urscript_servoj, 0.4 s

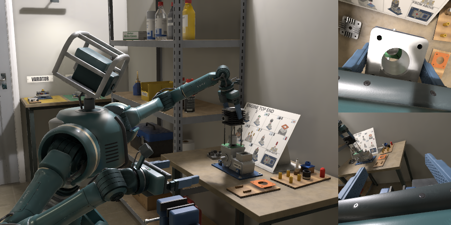R joints -19 60 41 127 -56 47 -35, 403 -282 266, 63 77 -7, 77 -63 -9, 110. L joints 111 65 -84 66 -104 102 35, 508 556 265, 25 19 -95, 61 -79 0, 83. Torso joints 258. Base. Camera 583 -1253 612, -20 96 -18, 98 21 -1
servoj([-0.3373, 1.0457, 0.7080, 2.2166, -0.9717, 0.8178, -0.6091]) # right
rq_move(0) # right
servoj([1.9403, 1.1361, -1.4622, 1.1594, -1.8115, 1.7864, 0.6120]) # left
rq_move(63) # left
set_torso([0.258])
set_base([0.000, 0.000, 0.0000])

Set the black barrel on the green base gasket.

servoj([-0.3384, 1.0426, 0.7100, 2.2166, -0.9712, 0.8203, -0.6107]) # right
servoj([1.9269, 1.1473, -1.4620, 1.1773, -1.8097, 1.7737, 0.6213]) # left
rq_move(97) # left
set_base([0.000, 0.000, -0.0003])
